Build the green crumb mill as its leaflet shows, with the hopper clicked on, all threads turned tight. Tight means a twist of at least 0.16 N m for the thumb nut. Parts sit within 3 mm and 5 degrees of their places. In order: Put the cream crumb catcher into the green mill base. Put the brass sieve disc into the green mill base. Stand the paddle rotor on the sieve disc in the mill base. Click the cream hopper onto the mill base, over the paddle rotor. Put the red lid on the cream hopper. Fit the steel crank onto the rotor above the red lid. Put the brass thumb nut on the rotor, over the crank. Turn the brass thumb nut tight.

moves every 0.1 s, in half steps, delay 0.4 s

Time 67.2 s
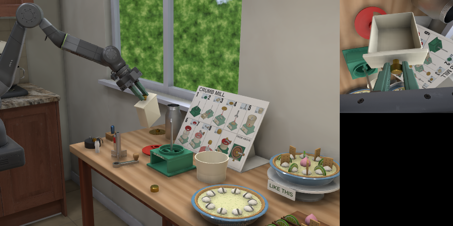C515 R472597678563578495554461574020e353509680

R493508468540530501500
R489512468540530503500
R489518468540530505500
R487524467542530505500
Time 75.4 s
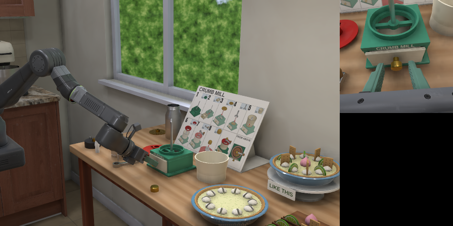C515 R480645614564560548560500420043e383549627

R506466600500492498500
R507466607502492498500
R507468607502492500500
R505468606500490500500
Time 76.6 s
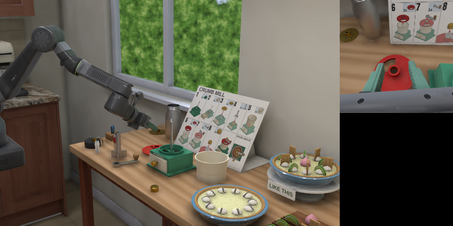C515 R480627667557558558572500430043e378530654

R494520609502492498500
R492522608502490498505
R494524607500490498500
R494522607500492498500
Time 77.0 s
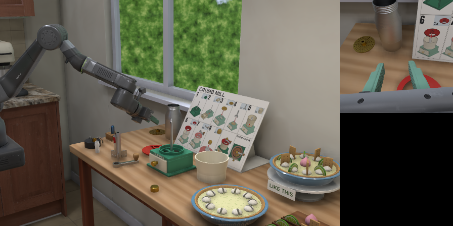C515 R480627692553558562576500435043e380530666

R495526603502492500500
R496528595502492500500
R502536573
R506538552500498498500
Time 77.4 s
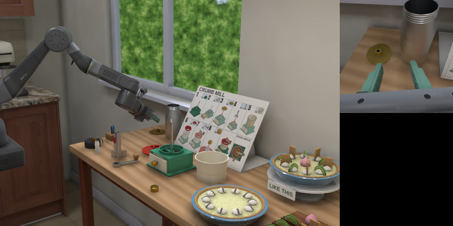C515 R480632713549557566580500440048e383533677

R505532529
R504522515
R501508506
hold
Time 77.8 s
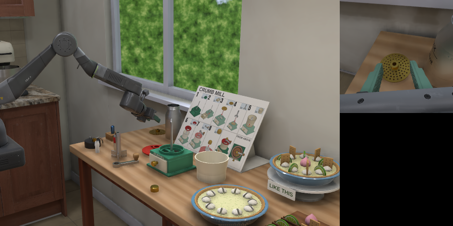C515 R480639734545556569583500445048e386540688

hold
hold
hold
R499502504
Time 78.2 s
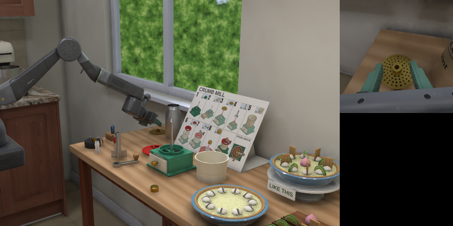C515 R481646740545556569584500445048e389545691

R501508506500500500497
R502518511
R506524513
R508528515
R506526515
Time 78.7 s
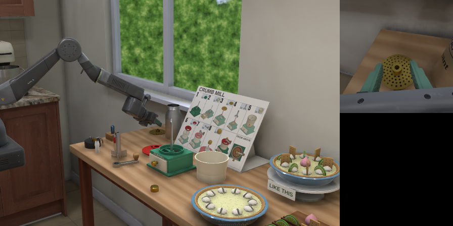C515 R481646741545556569584500445048e389545691

R504520511500500500495
R503512507
R499504504
hold
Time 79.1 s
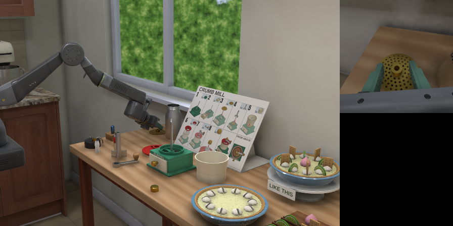C515 R483651743545556569584500445045e391550693

hold
R498498500500500498460
hold
R496498499500500500500
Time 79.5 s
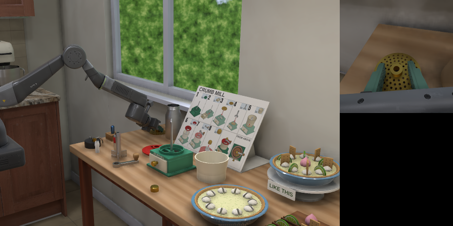C515 R484655745545556569584500445040e393553694

hold
hold
hold
R498488500
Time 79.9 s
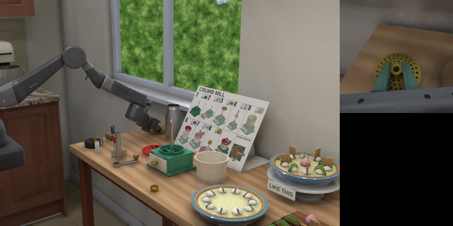C515 R484655745545556569584500445020e393553694

R498474500
R498452502
R498434502
R498420500
R496414499
R496410499
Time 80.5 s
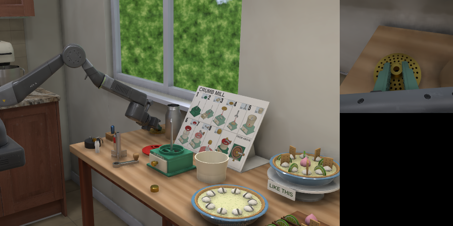C515 R484653745545556569584500445020e392551694

R498410498
R498408488500502500500
R498408475500506500500
R499412459500510498500
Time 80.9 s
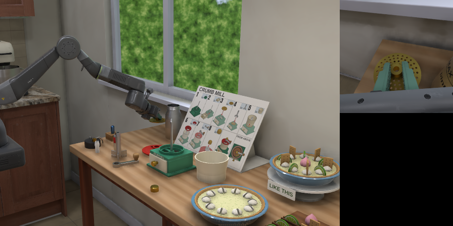C515 R484636745545556569584500445020e386542693

R497418443500512500500
R498424427500516500500
R500432415500520500500
R503446407500520500500
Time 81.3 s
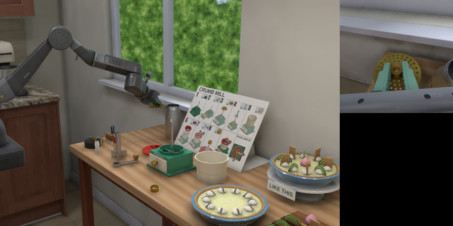C515 R484617742547556568583500444020e378531691

R509460400500522500500
R513478395500524500500
R518490393500524498500
R522500392500524498500
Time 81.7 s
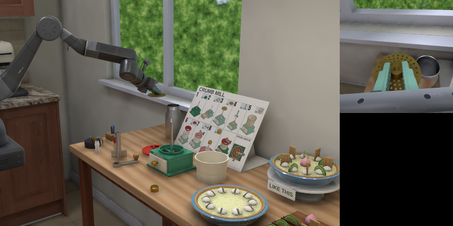C515 R484602729553556563576500436020e370521684

R522506392500524500500
R522508392498524500500
R520508392498524500500
R520508392500524500500
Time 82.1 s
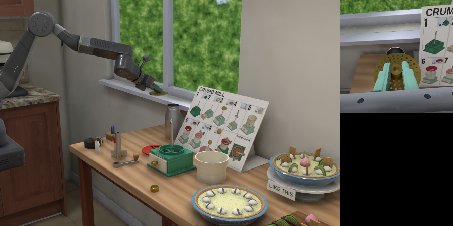C515 R488595703565556552563500422020e366517676

R520508392500524500500
R522506394500522500500
R519504400498520500500
R512504413498514498500
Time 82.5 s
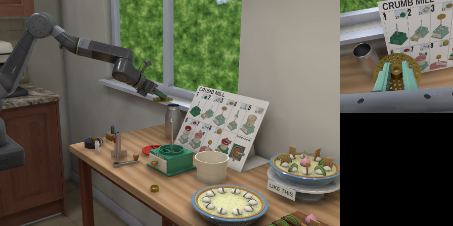C515 R493597679573556539547500412020e368519669

R508498428500508498500
R504498452
R501498472
R498496488
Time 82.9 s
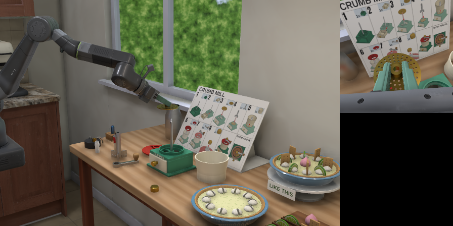C515 R498599656578557527532500405020e371522662

hold
hold
hold
R499498492
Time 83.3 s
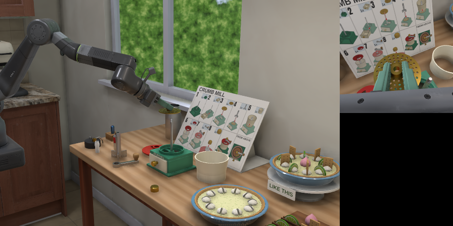C515 R500600644579556524529500404020e373524657

R499498482
R500498465
R502498454
R503498448
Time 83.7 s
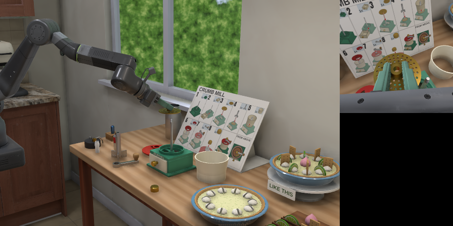C515 R500599643579556524529500404020e373524657

R502498454
R499504467
R499514484
R499516494
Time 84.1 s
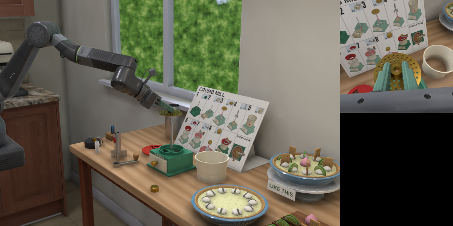C515 R500600636579556524529500404020e374526653

R496514497
R496512499
R496512501
R498512502
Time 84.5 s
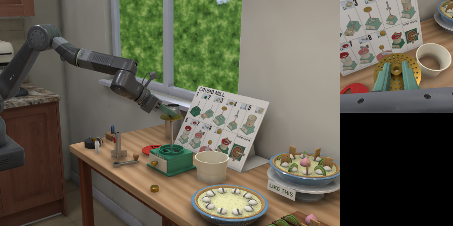C515 R501602629579556524529500404020e376529649

R498508502
R496502499
hold
hold
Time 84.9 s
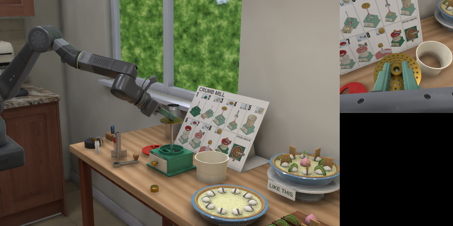C515 R501606629579556524529500404020e377530648

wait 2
R498508502
R498522502
R498540502
R496554499
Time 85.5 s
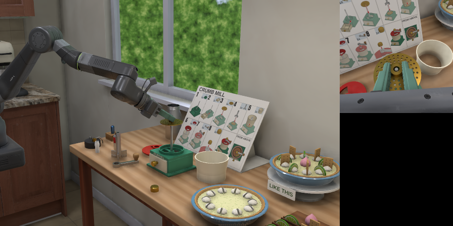C515 R501607628579556524529500404020e377531648

R496564499
R496566499
R498566502
R498562502
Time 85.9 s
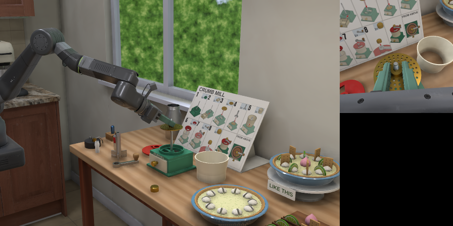C515 R501614628579556524529500404020e379533647

R496548499
R496532499
R496520501
R496510501
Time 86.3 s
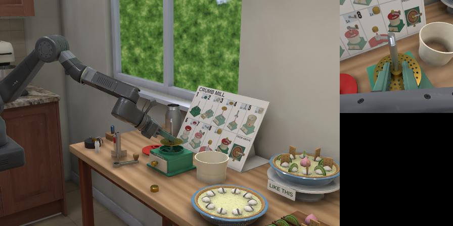C515 R501627628579556524529500404020e384539645

R496504499
hold
hold
R498498500500500502524
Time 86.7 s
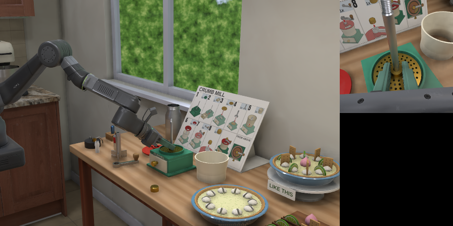C515 R501636629579556524529500404020e386544644

hold
R498500502500500500500
hold
hold
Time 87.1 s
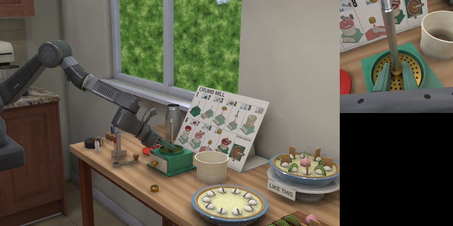C515 R501637628579556524529500404020e386544643

hold
R496494499
R490490498
R483484495
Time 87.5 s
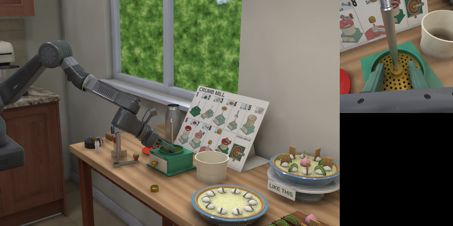C515 R501637628579556524529500404044e387544643

R469472493
R455460490
R438458494500498502500
R424462504497496504500
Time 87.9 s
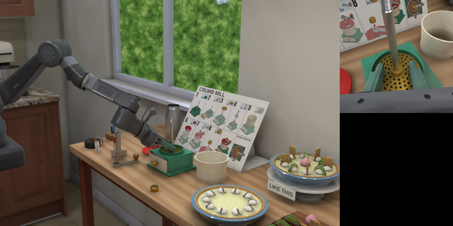C515 R500636628579556524529500404044e386544644

R412474516497494506500
R402486528497492508500
R399494534497490508500
R400494538497490508500
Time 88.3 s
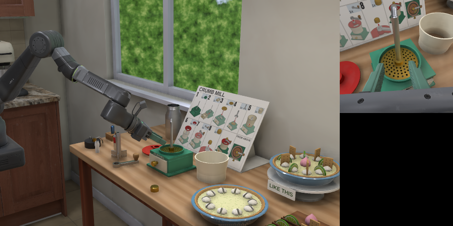C515 R489628627579557525530500405044e379535643

R402496542499490508500
R403498547499490508504
R407500547497490508500
R413500548497492508506
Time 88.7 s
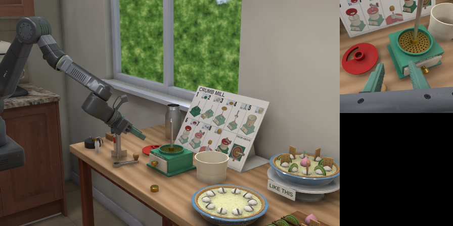C515 R471625632575561527534499406044e367522645

R428504545499494506500
R445510539499494506500
R472522532
R494530525500496502500
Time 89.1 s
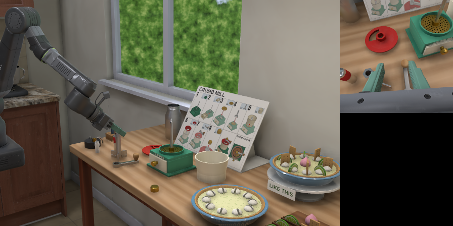C515 R448625643569565531542499409044e356513650

R505528519
R506518511
R503508505
hold
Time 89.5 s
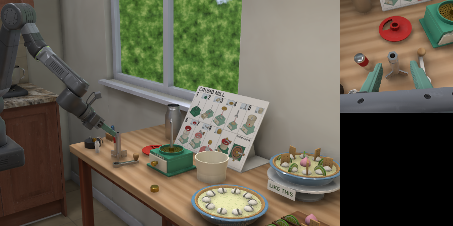C515 R438629651566568533544500410050e352509653

hold
hold
R502504502
R505510505498500500495
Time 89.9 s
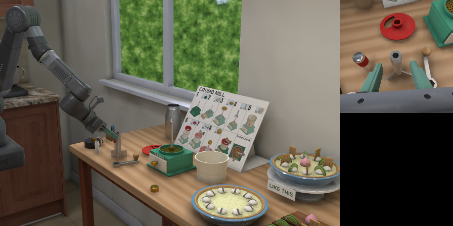C515 R440632653565568533545500411050e356512653

R513520508
R518528511500500500492
R520532512
R518530511
R512520510
R507512507
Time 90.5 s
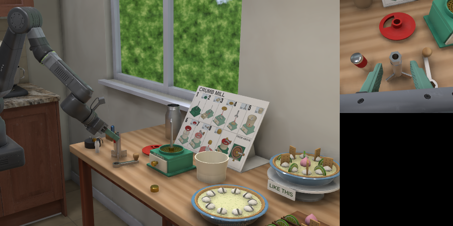C515 R442635653565568533545500411050e358513653

R502506502
hold
hold
R498498502500500500460
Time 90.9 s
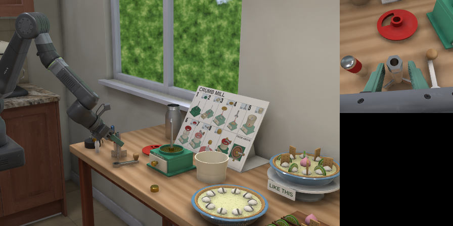C515 R446641656565568533545500411042e365518652

R498498502500500500460
R498498500500500500460
hold
R498498502500500500462
R498498502
